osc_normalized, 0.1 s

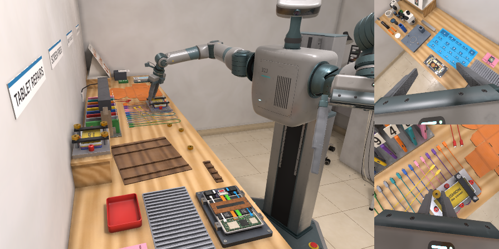R 266 -827 836, 15 -30 -94, -89 -46 0, 27. L 576 538 1104, 41 25 -88, 52 -85 0, 128. Base. Camera 1042 697 1361, -53 -76 -39, -82 57 1

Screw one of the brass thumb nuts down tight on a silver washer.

[0.002, 0.000, -0.017, 0.000, 0.000, 0.000, 0.74, 0.000, 0.000, 0.000, 0.000, 0.000, 0.000, -1.00, 0.000, 0.000, 0.000]
